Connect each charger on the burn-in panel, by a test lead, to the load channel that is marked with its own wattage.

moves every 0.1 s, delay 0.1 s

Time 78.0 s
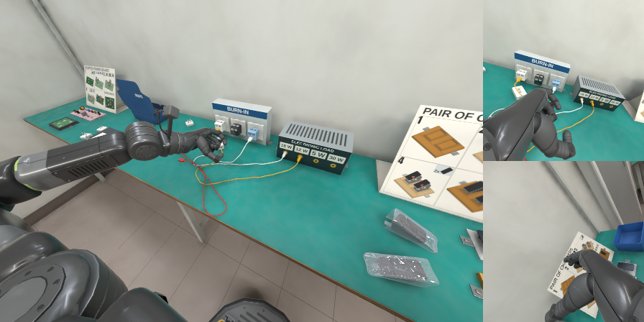C543 R620518303501524597598519494096t515488623i521606624m504606625r487607622l472604602e629548206 L481579350578561490487500401029t516483607i516423608m507456574r490460566l479460560e374552288 E528537

L500499499500501500500
hold
hold
hold
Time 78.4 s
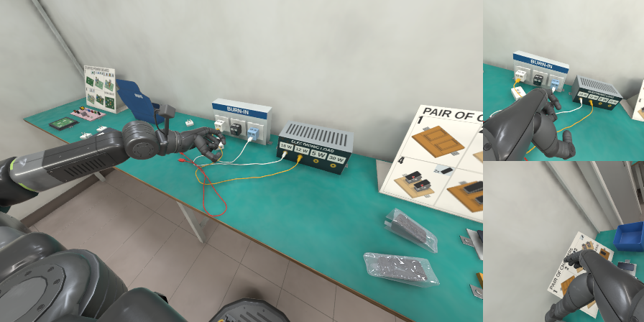C543 R620518303501524597598519494096t515488623i521606624m504606625r487607622l472604602e629548206 L481579350578561489486500401029t516483607i516423608m507456574r490460566l479460560e373552288 E528537

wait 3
L501500500
hold
hold
L500499499
hold
B500502500
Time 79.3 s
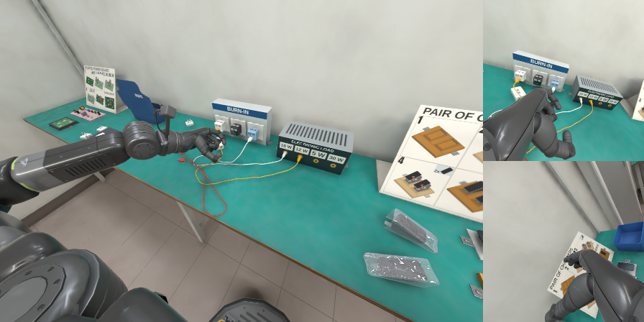C543 R620518303501524597598519494096t515488623i521606624m504606625r487607622l472604602e629548206 L481579350578561489486500401029t516483607i516423608m507456574r490460566l479460560e374552288 E528537

B500507500
B500514500
B500523500
B499531500
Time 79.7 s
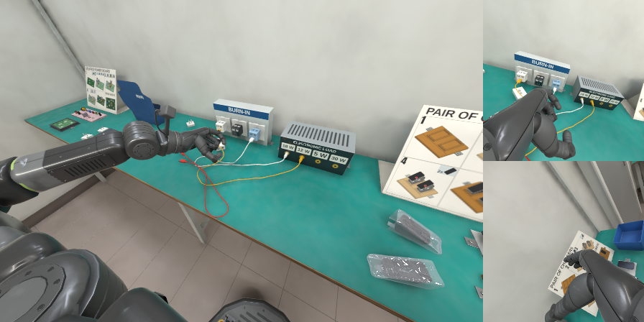C543 R620519303501524597598519494096t515488623i521606624m504606625r487607622l472604602e628548206 L481579350578561489486501401029t516483607i516423608m507456574r490460566l479460560e372552289 E528537

B499538499
B499545499
B500551500
B499556500
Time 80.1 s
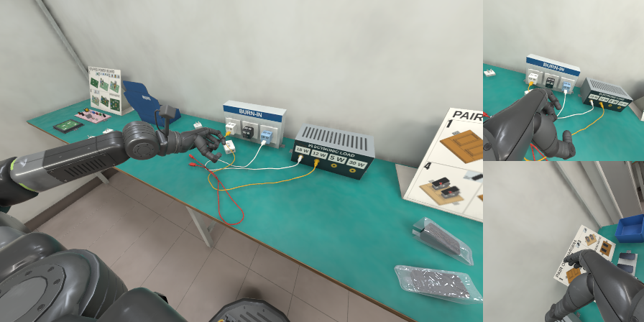C543 R619518303501524597598519494096t515488623i521606624m504606625r487607622l472604602e631548205 L481579350578561489486500401029t516483607i516423608m507456574r490460566l479460560e375552287 E528537

B499561500
B499565499
B499569500
B499571500
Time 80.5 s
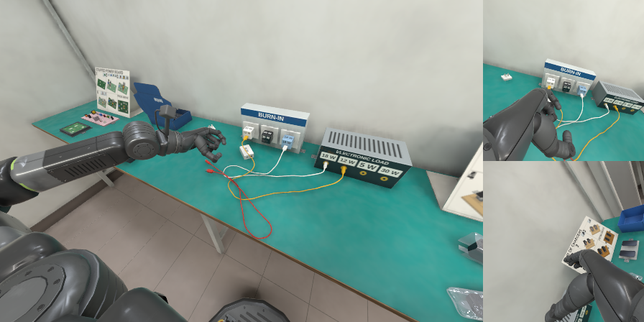C543 R620518303501524597598519494096t515488623i521606624m504606625r487607622l472604602e629548206 L481579350578561489486500401029t516483607i516423608m507456574r490460566l479460560e373552288 E528537

B499573500
B499572499
B499572499
B499571499
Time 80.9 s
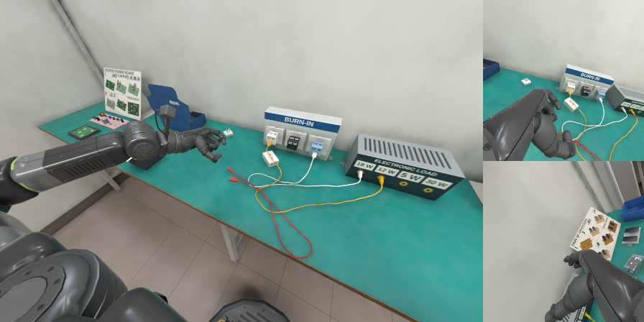C543 R620518303501524597598518494096t515488623i521606624m504606625r487607622l472604602e629548206 L481579350578561489486500401029t516483607i516423608m507456574r490460566l479460560e374552288 E528537

B499568500
B499565500
B500560500
B500556499
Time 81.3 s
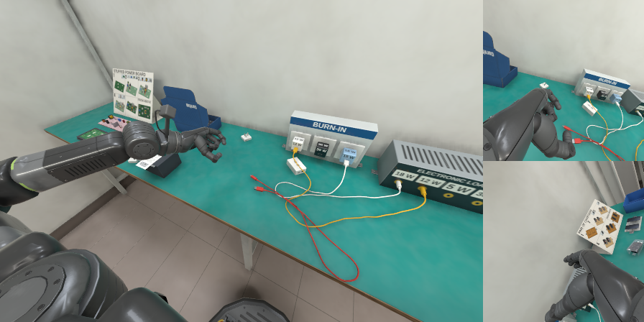C543 R620518303501524597598518494096t515488623i521606624m504606625r487607622l472604602e629548206 L481579350578561489486500401029t516483607i516423608m507456574r490460566l479460560e374552288 E528537

B499550500
B499544500
B499537500
B500530499
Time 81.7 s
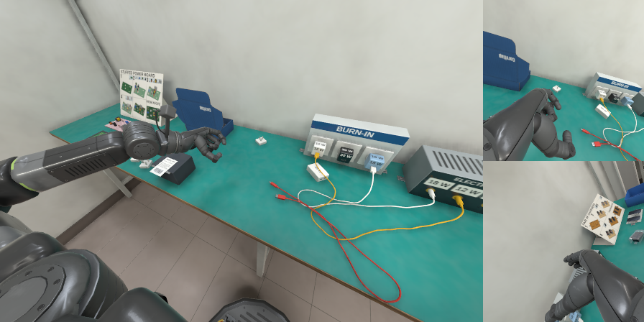C543 R620518303501524597598518494096t515488623i521606624m504606625r487607622l472604602e631548204 L481579350578561489486500401029t516483607i516423608m507456574r490460566l479460560e376552287 E528537

B500523500
B500515500
hold
hold
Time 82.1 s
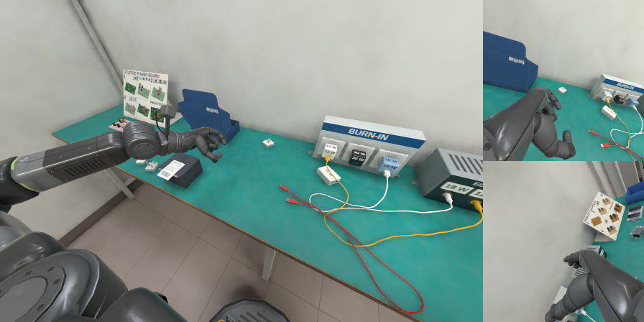C543 R620518303501524597598518494096t515488623i521606624m504606625r487607622l472604602e630548205 L481579350578561489486500401029t516483607i516423608m507456574r490460566l479460560e375552287 E528537

hold
hold
hold
hold
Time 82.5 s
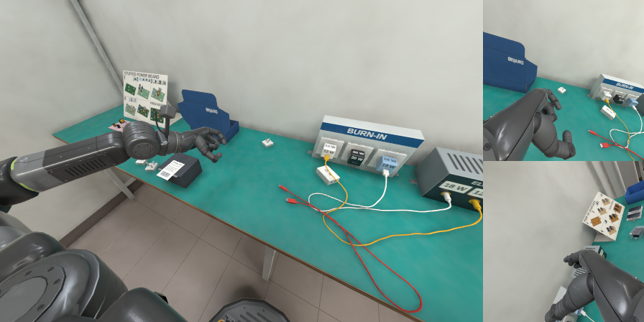C543 R620518303501524597598519494096t515488623i521606624m504606625r487607622l472604602e629548206 L481579350578561489486500401029t516483607i516423608m507456574r490460566l479460560e373552288 E528537

hold
hold
hold
E494500
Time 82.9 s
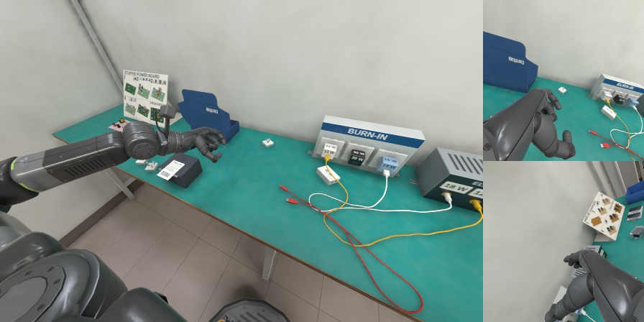C543 R620518303501524597598519494096t515488623i521606624m504606625r487607622l472604602e629548206 L481579350578561489486500401029t516483607i516423608m507456574r490460566l479460560e374552288 E528537

E472501
E440503
E405504
E380506
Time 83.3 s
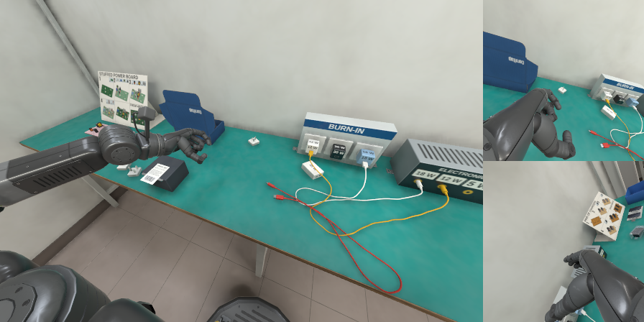C544 R604518325483524596597518513096t515488623i521606624m504606625r487607622l472604602e631548231 L459579345579561504504500400029t516483607i516423608m507456574r490460566l479460560e365552264 E518537

E369506
E375506
E399505
E435503
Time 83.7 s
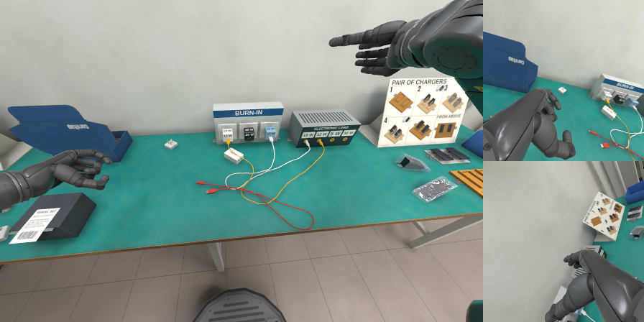C545 R544518365438524575579519559096t515488623i521606624m504606625r487607622l472604602e614548296 L408578311567561542553500415029t516483607i516423608m507456574r490460566l479460560e366552194 E488539

hold
hold
hold
hold
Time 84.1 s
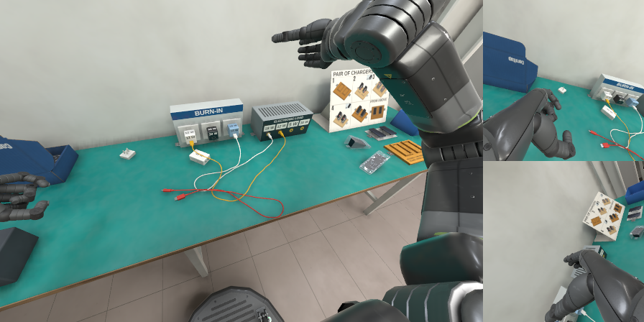C545 R528518369430524567571519567096t515488623i521606624m504606625r487607622l472604602e606548309 L399578300562561549562500422029t516483607i516423608m507456574r490460566l479460560e371552179 E481539

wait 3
Ri499500500m500495500r500499500
Ri497500500m500471496r500482501l500495503
Ri495500500m501447477r501452490l503467506
Ri495500500m502447460r502438461l507440489
Rm502469455r502456449l507443460
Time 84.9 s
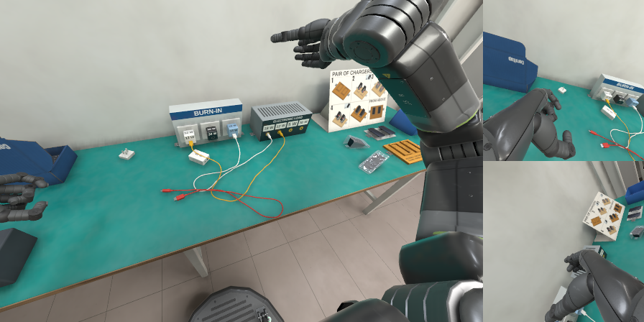C545 R528518369430524567571519567087t515488623i518605624m504575620r488584622l473594607e606548309 L399578300562561549562500422029t516483607i516423608m507456574r490460566l479460560e371552179 E481539

Rm501489471l502471455
Rm500499489r501498481
Rm500499497l501501489
Rr500500495l501500495
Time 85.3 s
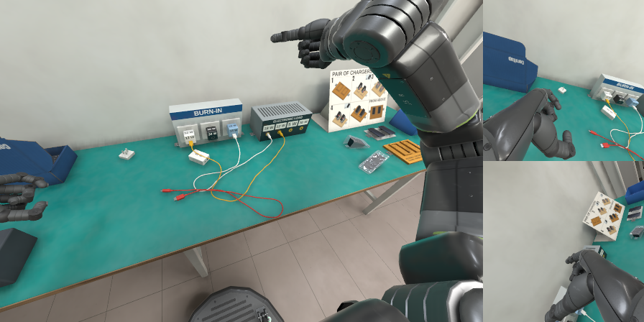C545 R528518369430524567571519567072t515488623i515605624m506544575r490540569l478540563e606548309 L399578300562561549562500422029t516483607i516423608m507456574r490460566l479460560e371552179 E481539

hold
hold
hold
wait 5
R493508497500498498500t500502501i500494502
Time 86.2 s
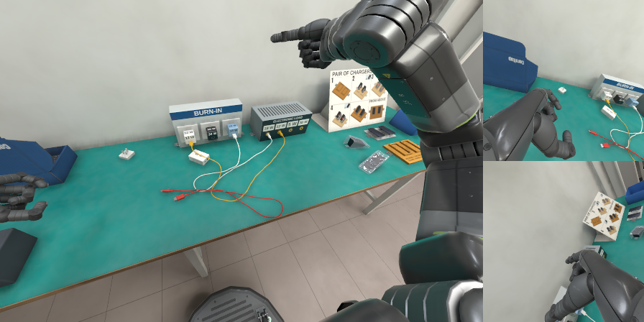C545 R528518369430524567571519567072t515488623i515605624m506543574r490540566l479539559e606548309 L399578300562561549562500422029t516483607i516423608m507456574r490460566l479460560e371552179 E481539

R485519493500495496500t500507502i500487502
R475531489499492494500t500512501i500484498
R470537487499490492500t500513501i500488496
R466542485499488491500i500491489
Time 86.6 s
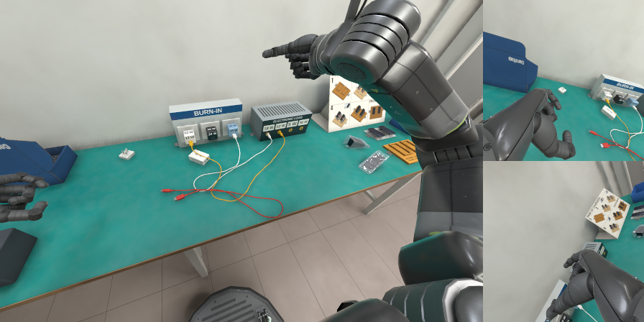C545 R520527365427529561567514573052t515498626i515588623m506543574r490540566l479539559e605550310 L399578300562561549562500422029t516483607i516423608m507456574r490460566l479460560e371552179 E481539

R464545485499487491500t500505499i501489485
R463546484499488491500t500501497i501490487
R463546484499488490500t500505493i501490493
R462546484499488490500t500510485i501491498
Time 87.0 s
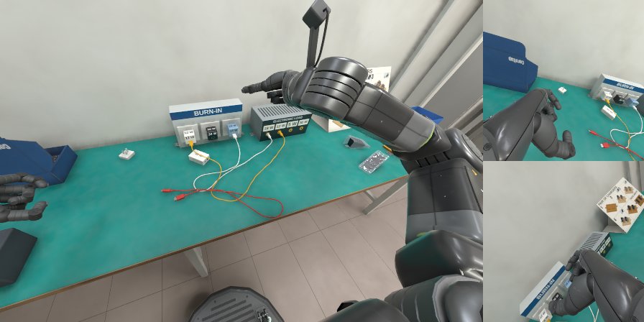C545 R506545359422539549556508583039t515505623i516575608m506543574r490540566l479539559e601556313 L399578300562561549562500422029t516483607i516423608m507456574r490460566l479460560e371552179 E481539

R463545484498487490500t501511484i501495500
R462546484498487491500t501510488i501495500
R463545484499487491500t501510495i500496500e480513511
R462547484499487491500t501510498
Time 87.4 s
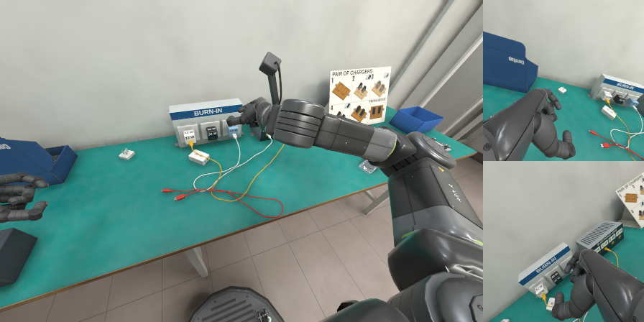C545 R492563353421550535542503591021t516519607i517567608m506543574r490540566l479539559e594562317 L399578300562561549562500422029t516483607i516423608m507456574r490460566l479460560e371552179 E481539

R463546484499488490500t500504499i500498499
R463546484498488490500t500504498i501493497m500500498r500500498l500500499
R463545484499488490500t500499500i500499500m500501500r500500501l501500500
R462545484499488491500t501503501i500501501r500500501
